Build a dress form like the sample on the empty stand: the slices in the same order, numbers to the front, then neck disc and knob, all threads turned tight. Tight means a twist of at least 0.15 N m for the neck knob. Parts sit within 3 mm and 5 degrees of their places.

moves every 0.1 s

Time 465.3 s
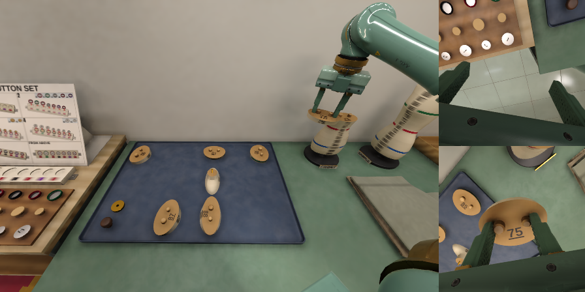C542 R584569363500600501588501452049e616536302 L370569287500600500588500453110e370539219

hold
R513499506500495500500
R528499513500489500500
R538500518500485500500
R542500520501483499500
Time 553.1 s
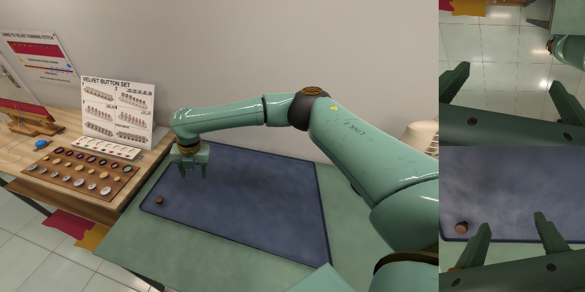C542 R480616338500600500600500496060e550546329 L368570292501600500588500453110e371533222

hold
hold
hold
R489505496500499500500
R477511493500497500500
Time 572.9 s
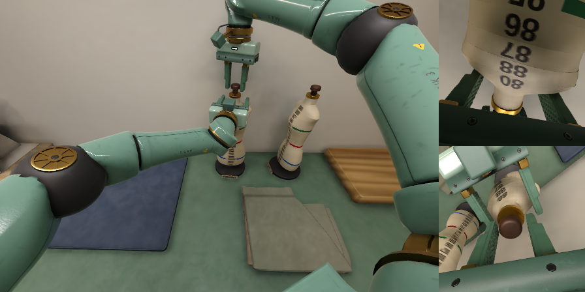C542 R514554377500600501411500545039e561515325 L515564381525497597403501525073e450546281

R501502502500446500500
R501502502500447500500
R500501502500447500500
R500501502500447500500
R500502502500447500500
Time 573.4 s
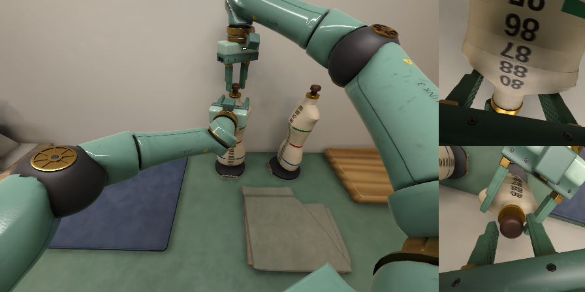C542 R514554377500600500419500442039e561521327 L515564381525497597403501525073e450546281

R500502502500447500500
R500502502500447500500
R500501502501447500500
R500501502501447500500
R500502503500448500500e497503501
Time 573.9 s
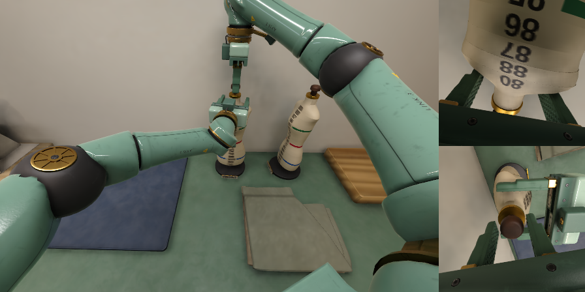C542 R514554377500600501504501400039e560527329 L515564381525497597403501525073e450546281

R500502503500448500500e499497500
R500501502500447500500
R500501502501447501500e501499501
R500501502501447501500e502498500
R501501502501447500500e500499501
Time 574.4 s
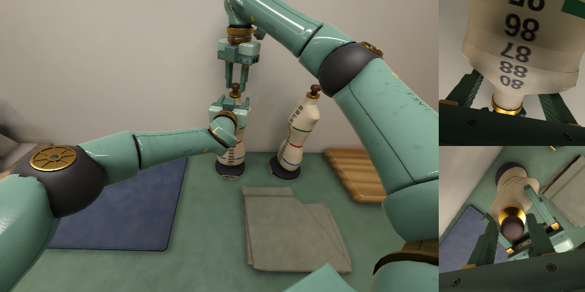C542 R514555377500600500586500448039e560527328 L515564382525498597403501525073e450546281

R500501502500447500500e500499499
R500502502500447500500 L500514501
R500500503500447501500e501501499
R500502502500447501500e502498499
R501501502501447500500e501498500
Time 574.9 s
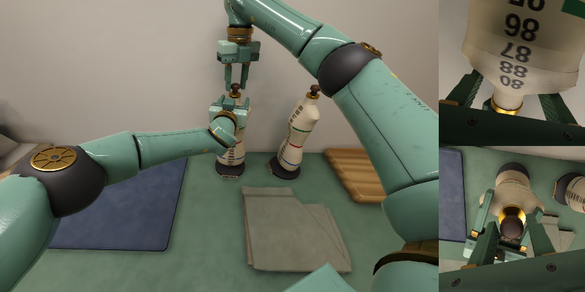C542 R514554377500600500590500543039e559526328 L515564382525497597403501525073e449546281

R500501502501447500500e501501500
R500501502500450501500
R500502502500469500500e499501501
R500502503500489500500
hold
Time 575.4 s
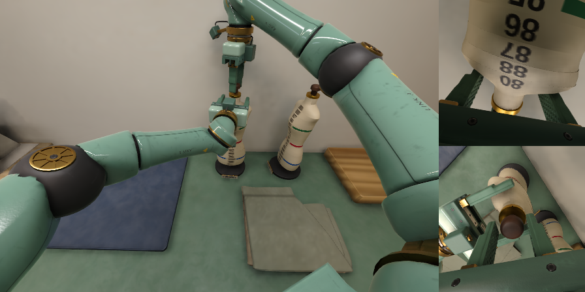C542 R514554377500600500543500590039e560526328 L515564381525497597403501525073e449546281

hold
hold
hold
R500502503
R500503505
hold
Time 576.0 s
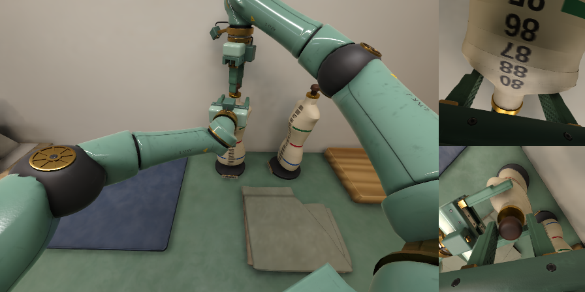C542 R514555378500600500544500590039e559527328 L515564381525497597403501525073e449546281

hold
hold
R500501502500522500481
R500501502499544500500
R501501503499553499500
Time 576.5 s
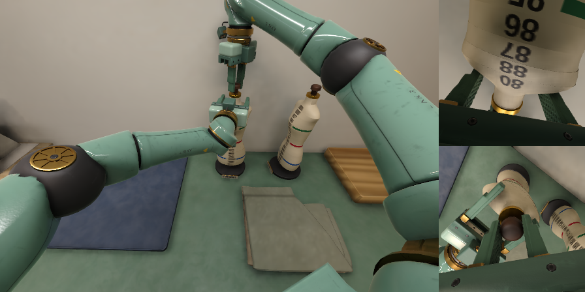C542 R514555377500600500576500565028e560525328 L515564382525497597403501525073e450546281

R501501503499553499500
R500501503500553500500
R500501503500554500500
R500501503499554500500
R500501503499553500500
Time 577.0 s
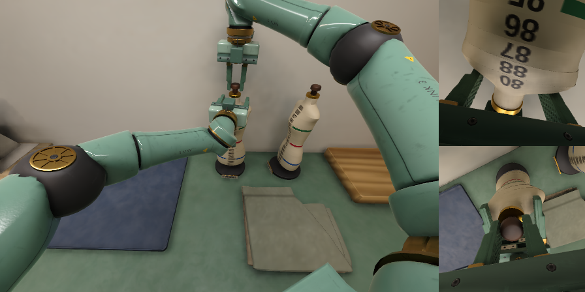C542 R514555377500600500598500481028e561519327 L515564382525497597403501525073e449546281

R500501503499553499500
R500501503499553499500
R500501503499553500500e498485495
R500500503499553500500
R500500503499554499500e498493496
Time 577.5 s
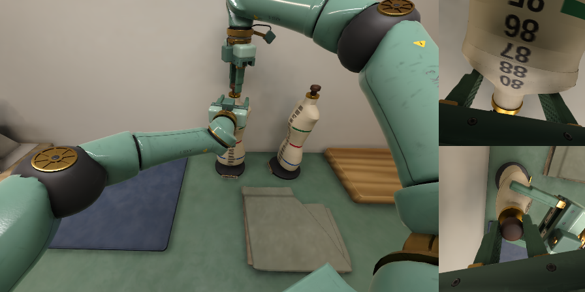C542 R514555378499600500528500404028e560513324 L515564382525497597403501525073e450546281

R500500503499554499500
R500500503499553500500e500499499
R500500503499553500500e500502500
R500501503499553500500e499502501
R499501503499554500500e499500499
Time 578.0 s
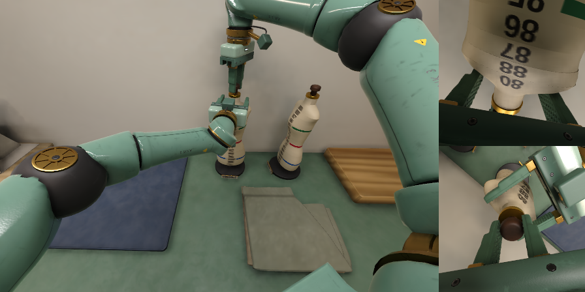C542 R514555377500600500435501424028e560512324 L515564382525497597403501525073e450546281

R499500503499554500500e499500499
R500500504499553501500e500501500
R500500504499553501500e500501500
R500501504500553501500
R500501504500553500500e501501500
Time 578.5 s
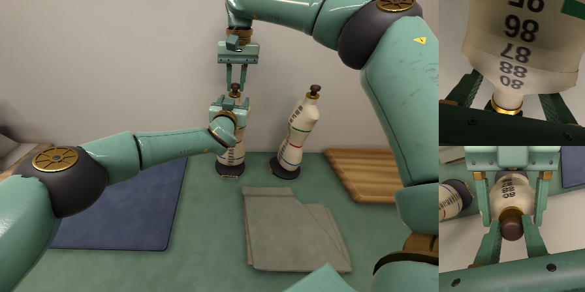C542 R514556377500600500401500513028e560512324 L515564382525497597403501525073e450546281

R500501504500554500500e501503501
R501501504500554500500e501502501
R501501504500550500500e501501500
R501500504500531500500e501501500
R501500504500511500500
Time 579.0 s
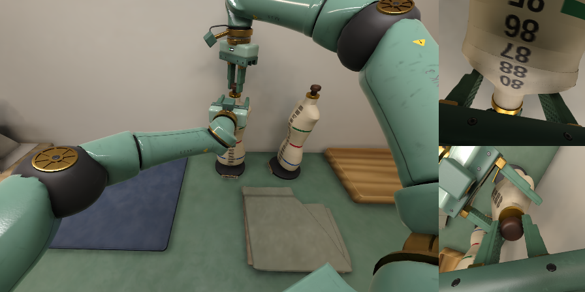C542 R514556377500600500438500579028e560513324 L515564382525497597403501525073e450546281

hold
hold
R500501502500500500500
hold
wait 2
R500501502500500500500
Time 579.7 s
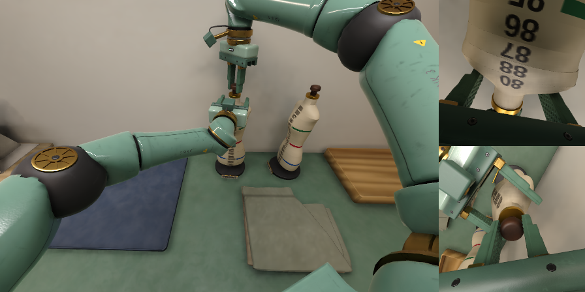C542 R514556377500600500439500579028e560513324 L515564382525497597403501525073e450546281

hold
hold
hold
hold
R501501504500477500511
R501501505501455500500
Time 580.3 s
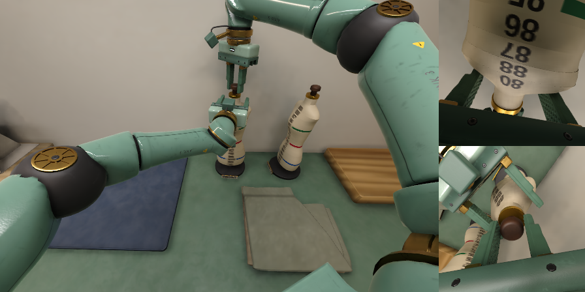C542 R514556377500600500430500571033e560513325 L515564382525497597403501525073e450546281

R501501504501446500500
R500501502500446500500
R500502502500447500500
R500502502500447500500
R500502502500446500500
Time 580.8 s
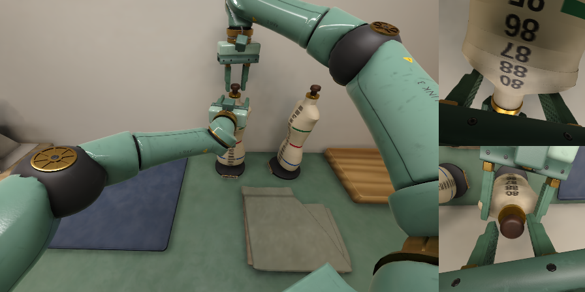C542 R514555378500600500405500470039e561520327 L515564382525497597403501525073e449546281

R500501502500446500500
R500502502501447500500
R500502502501447500500
R500502503500447500500
R500501502500447500500
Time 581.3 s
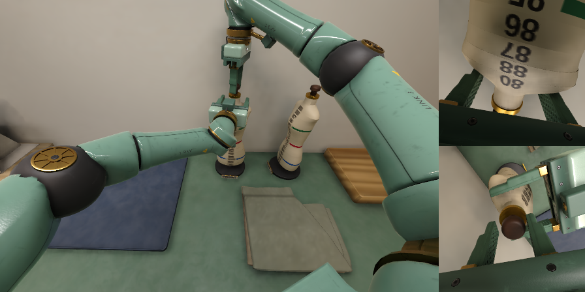C542 R514555378500600500473500404039e560525328 L515564382525497597403501525073e449546281

R500501502500447500500e499506500
R500501502501447500500e499503501
R500502502501447500500e501501500
R500502502500446500500e501500499
R501501503500446500500e499499500
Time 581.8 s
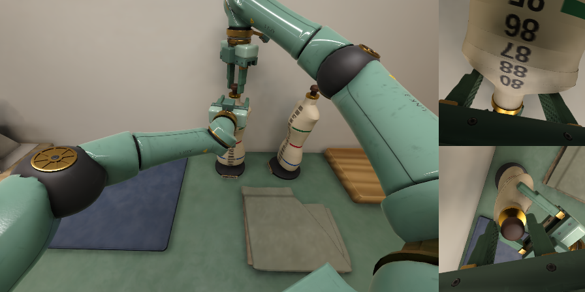C542 R514555378500600500558500419039e559527329 L515564382525497597403501525073e450546281

R500501503500447500500e498499500
R500501502500447501500e499500501
R500501502501447501500e501502501
R500502502501447501500e501501501
R500502502501446500500e501499500
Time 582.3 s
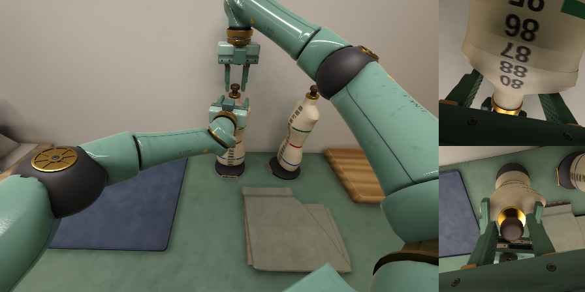C542 R514556378500600500599500514039e559528329 L515564382525497597403501525073e449546281

R500501502500446500500e500500499
R500500503500447500500e499499499
R500501503500447501500e501500499
R500502502500450501500
R500502502500469500500e500503500
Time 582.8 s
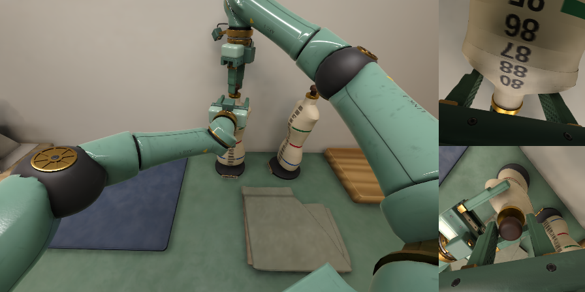C542 R514555378500600500552500585039e559528329 L515564382525497597403501525073e449546282

R500501503500489500500
hold
R501501502500500500500
hold
hold
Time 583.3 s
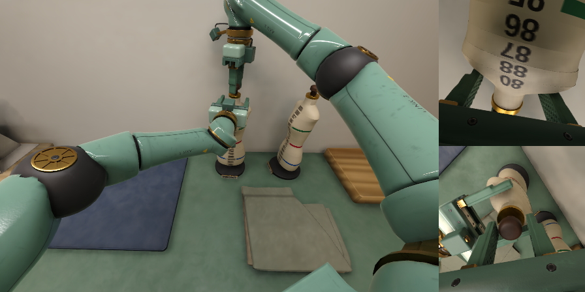C542 R514555378500600500543500590039e559528329 L515564382525497597403501525073e450546281

R500502502500522500481
R500502502499544500500
R501501503499553500500
R500501503499554499500
R500501503499554499500
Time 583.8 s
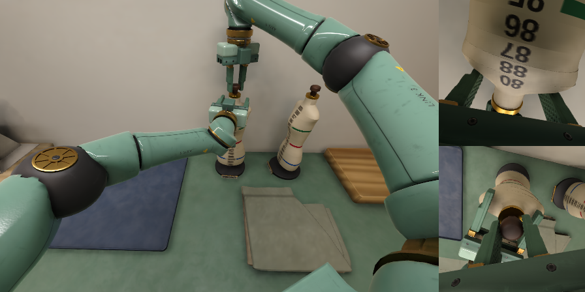C542 R514556378500600500595500531028e560524328 L515564382525497597403501525073e450546281

R500501503500554500500
R501501503500554500500
R501501503499553500500
R500501503499553500500e500486495
R500501503499554499500
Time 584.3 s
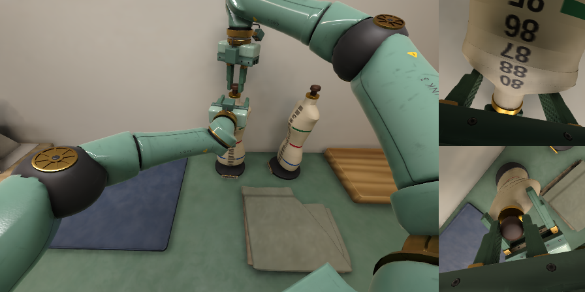C542 R514556378500600500578500437028e561517326 L515564382525497597403501525073e450546281

R500501503499554499500
R500501503499553500500
R501501503499553500500
R501501503499553499500e498494497
R500501503499553499500e497499500
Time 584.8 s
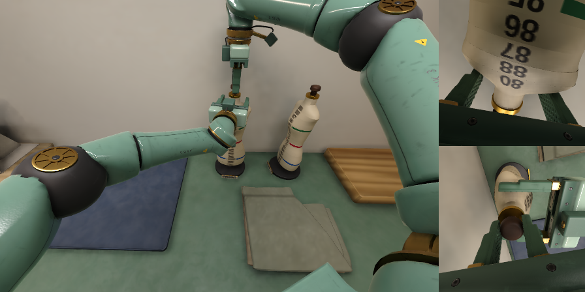C542 R514556378500600500500500400028e561512324 L515564382525497597403501525073e450546281

R500501503499554500500e499501501
R500501503499554500500e499502501
R500501503499553500500
R500501503499553500500e499500499
R500501503499554501500e500501501
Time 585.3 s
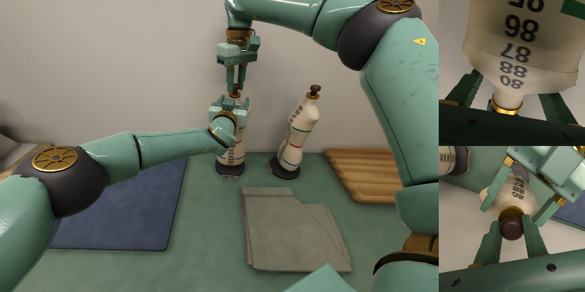C542 R514556378501600500416501445028e560512324 L515564382525497597403501525073e450546282

R500501503499554501500e501501500
R500501503499553501500e501501500
R500501503499553501500e501502501
R500501504500553500500
R500501504500554500500e501500499
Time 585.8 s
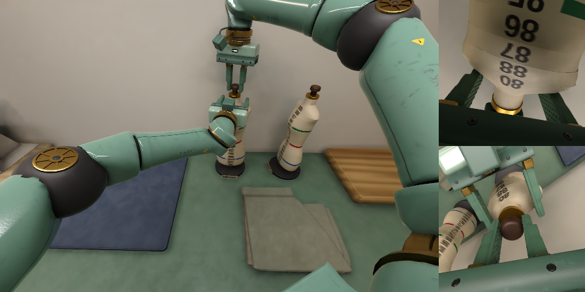C542 R514556378500600500413501549028e560512324 L515564382525497597403501525073e450546281

R500501503500550500500e502504501
R501501503500531500500
R501501503500511500500
hold
R500501504500500500500
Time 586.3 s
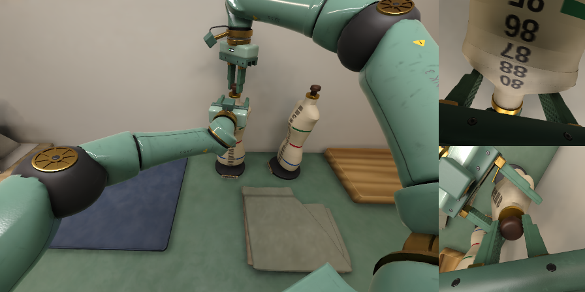C542 R514556377500600500438500578028e560513324 L515564382525497597403501525073e450546281

hold
hold
R500501502500500500500
hold
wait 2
R500501502500500500500
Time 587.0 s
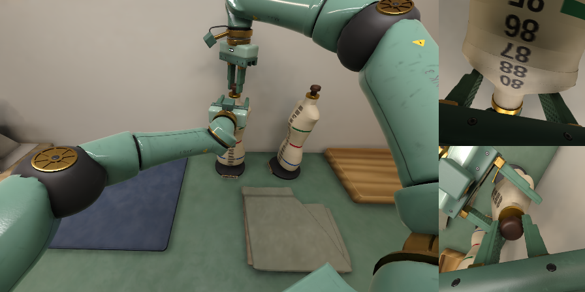C542 R514556377500600500439500579028e560513324 L515564382525497597403501525073e450546281

hold
hold
hold
R500501503500496500511
R500501503500477500500
R501501504500457500500
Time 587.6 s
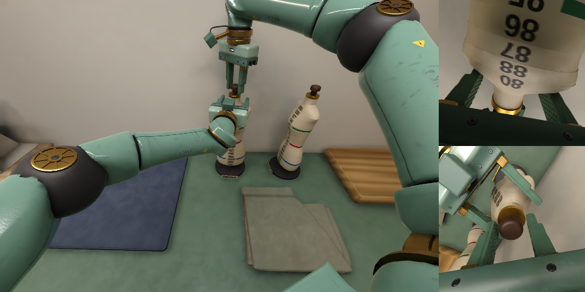C542 R514556377500600500428500570039e560513325 L515564382525497597403501525073e450546281

R501501503501448500500
R500502502500446500500
R500502502500446500500
R500502502500447500500
R500501502500447500500
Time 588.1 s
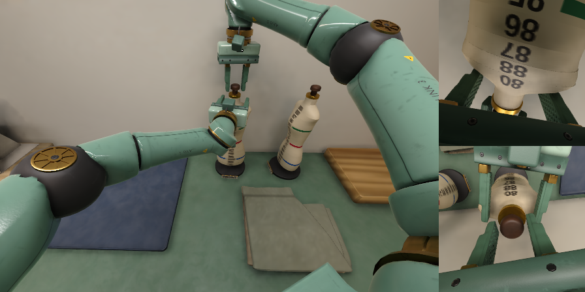C542 R514556378500600500402500479039e561519327 L515564382525497597403501525073e450546281

R500501502500447500500
R500502502500447500500
R500502502500447500500
R500502502500447501500
R500502502500447501500
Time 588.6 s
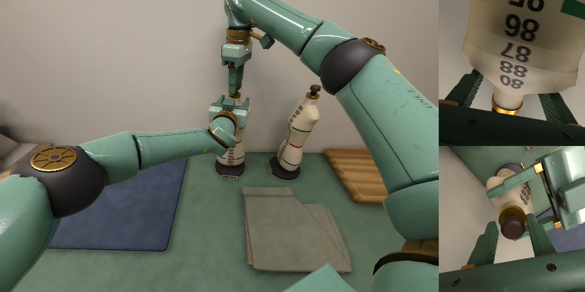C542 R514555378500600500464500407039e560525328 L515564382525497597403501525073e450546281

R501502502501447500500
R500501502501447500500e500503500
R500501503501447500500e501498499
R501501503501447500500e501497500
R500502502500446500500
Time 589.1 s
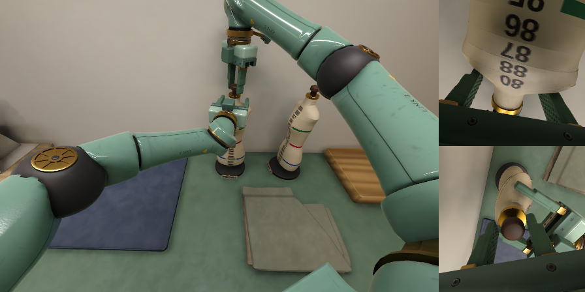C542 R514555378500600500559500419039e559527329 L515564382525497597403501525073e449546282

R500501502500446500500e499501500
R500501502500447501500e502499499
R501501502501447501500e502499500
R500502502501447500500e501500500
R500501503501447500500e499499501
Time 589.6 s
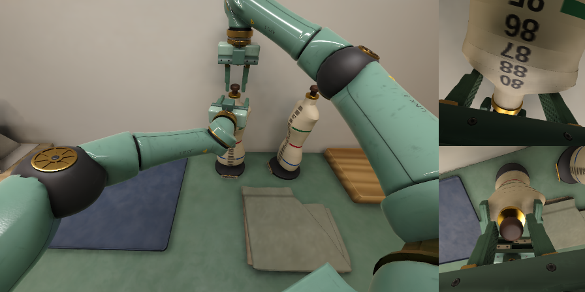C542 R514556378500600500600500505039e559527329 L515564382525497597403501525074e449546281

R500501503500447500500e500498499 L501514500
R500501502500447500500
R500501502500446501500e500501500
R500502502500450501500e501500500
R501501502500469500500
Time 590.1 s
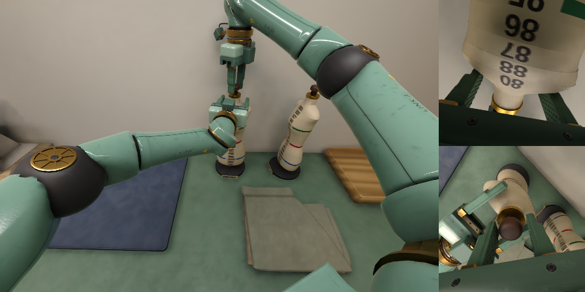C542 R514556378500600500552500585039e559527329 L515564382525497597403501525074e450546281

R500502502500489500500
hold
R500501503500500500500
hold
R501501502500504500481
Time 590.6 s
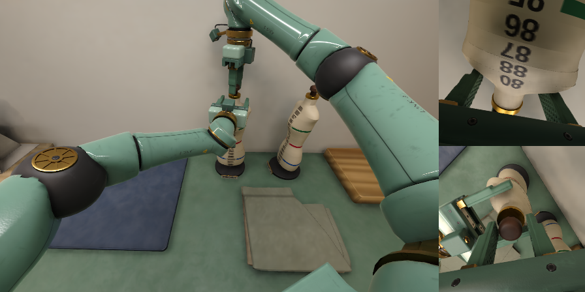C542 R514556378500600500543500590039e559528329 L515565382525497597403501525074e450546281

R500501502500522500500
R501501503499542500500
R501501503499552500500
R501501503499554499500
R501501503499554499500
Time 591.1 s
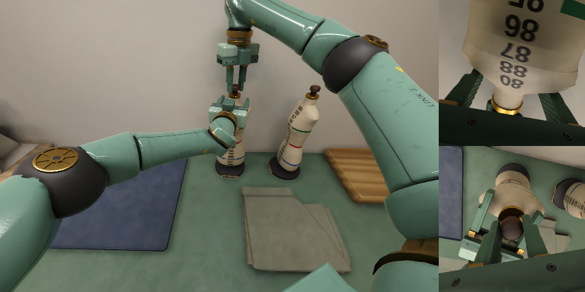C542 R514556378500600500591500540028e560524328 L515565382525497597403501525074e450546281

R500501503500554499490
R501501503500554499500
R501501503499554500500e502487495
R501501503499554500500
R500501503499554499500
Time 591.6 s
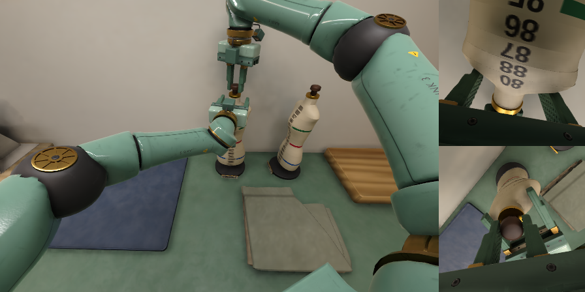C542 R514556378499600500578501437028e561517326 L515564382525497597403501525074e450546281

R500501503499554499500
R501501503499554499500
R501501503499554499500
R501501503499554500500
R501501503499554500500e499497499
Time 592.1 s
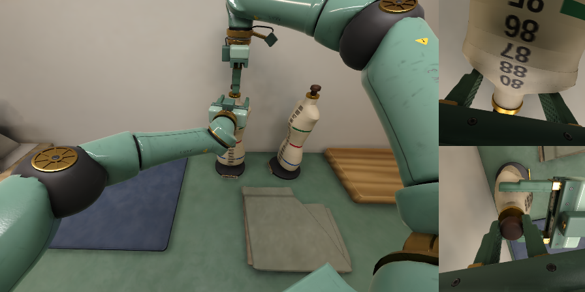C542 R514556378500600501500501400028e561512324 L515564382525497597403501525074e450546281

R501501503499554500500e500502501
R500501503498554500500e499503500
R500501502498554500500e498501500
R500501503499554500500e499501500
R500501503499554501500
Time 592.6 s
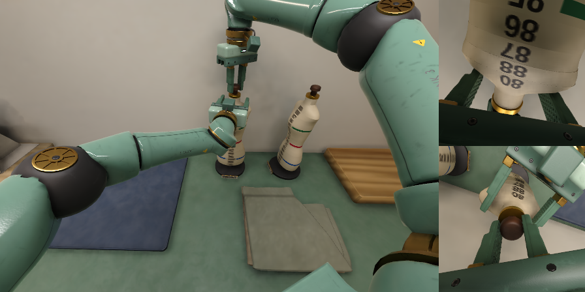C542 R514556378501600500411501454028e560513324 L515564382525497597403501525074e450546281

R501501503499554501500e500499500
R500501503499554501500e500502501
R500501503499554501500e501502501
R500501503500554501500e503502501
R500501503500553500500
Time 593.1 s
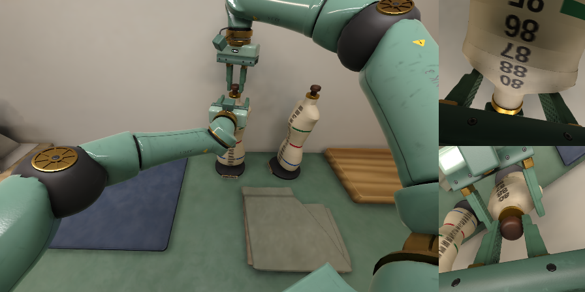C542 R514556377500600500413501550028e560513324 L515564382525497597403501525074e450546281

R500501504500550500500e501501499
R500501504500532500500e502504500
R501501504500512501500e502502501
hold
hold
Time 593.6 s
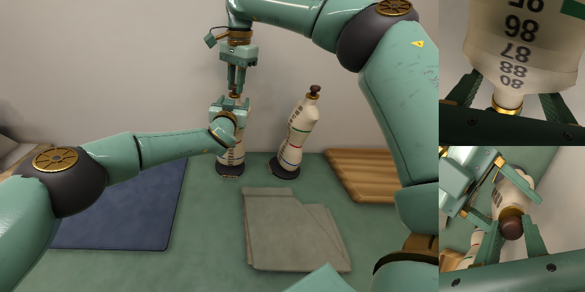C542 R514556378500600499438500578028e560513324 L515565382525497597403501525074e450546281

R500501502500500500500
hold
hold
hold
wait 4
R500501502500496500511
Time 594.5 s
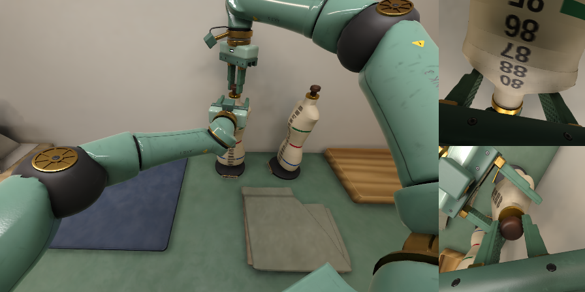C542 R514556377500600499438500578028e560513324 L515565382525497597403501525074e450546281

R501501503501478500500
R501501504501458500500
R501501503500449500500
R500501502500447500500
R500502502500447500500
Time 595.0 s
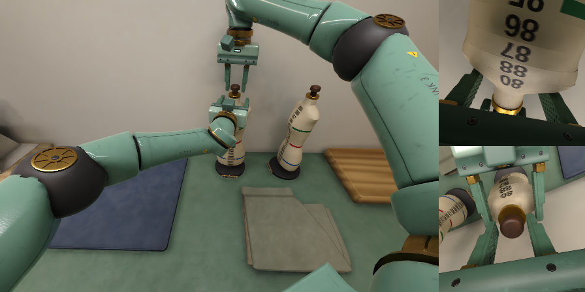C542 R514556378500600500402500519039e561517326 L515565382525497597403501525074e450546281

R500502502500447500500
R500502502500447500500
R500502502501446500500
R500502502501446500500
R500501502500447500500
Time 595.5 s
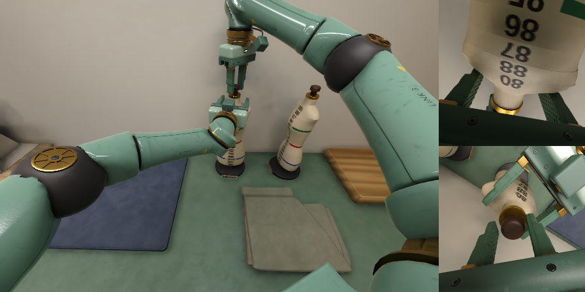C542 R514556378500600501438500421039e561523328 L515565382525497597403501525074e449546281

R500501502500447500500
R500502502500447500500
R500502502500447500500
R500502502500447500500e499503500
R500502502501447500500e500499501
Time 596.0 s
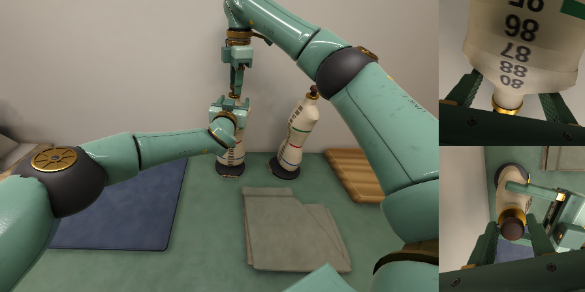C542 R514556378500600500523500403039e559528329 L515565382525497597403501525074e450546281

R501501502501447501500e501501501
R501501502500447501500e501501500
R500501503500447500500e499499499
R500501503501447500500e500499500 L502514500
R500501502501447500500e501499500
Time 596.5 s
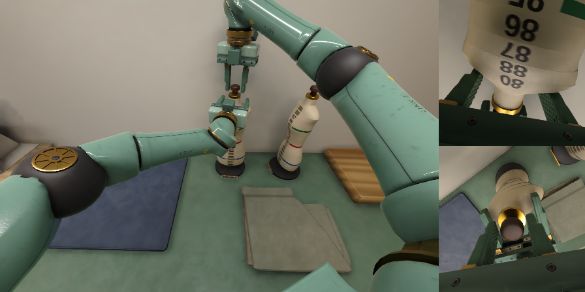C542 R514556378500600500594500465039e559528329 L515565382525497597403501525074e450546281

R501502502500447500500e500499500
R500501502500447501500e500500500
R500501502500447501500e500502500
R500501502501447501500e502501500
R500501502501446500500e502500499
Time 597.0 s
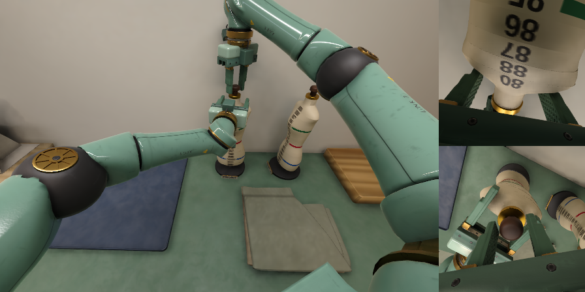C542 R514556378500600500574500567039e559528329 L515565382525497597403501525074e450546281

R501501502500450500500e501499499
R500501503500469500500
R500502503500489500500
hold
R501501502
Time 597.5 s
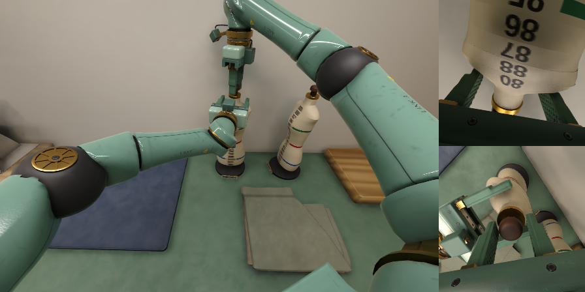C542 R514556378500600500544500590039e559528329 L515565382525497597403501525074e450546281

R501501502500504500481
R500501502499522500500
R501501503499542500500
R500501503499552500500
R501501503500554500500
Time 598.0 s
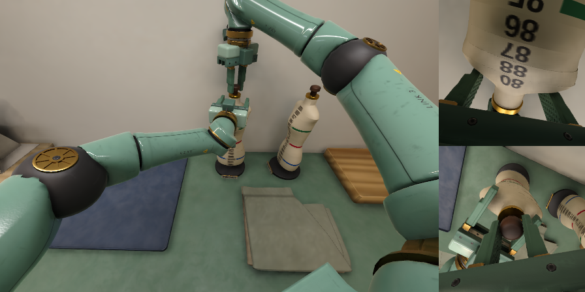C542 R514556378500600500588500548028e560525328 L515565382525497597403501525074e450546281

R501501503500554500500
R501501503499554500500
R501501503499554500500
R501501503499554500500e500485496
R501501503499553499500
